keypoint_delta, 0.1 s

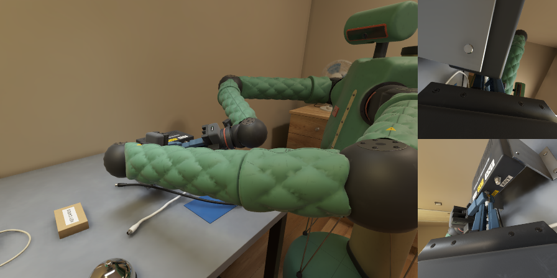R -65 255 667, -93 31 21, 37 80 48, 6. L -98 261 680, 52 16 84, 11 -99 12, 12. Camera 383, 1 32 95, 100 -2 0

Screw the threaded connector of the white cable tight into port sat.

R499501501503504503499494497 L508469509490574488485548483
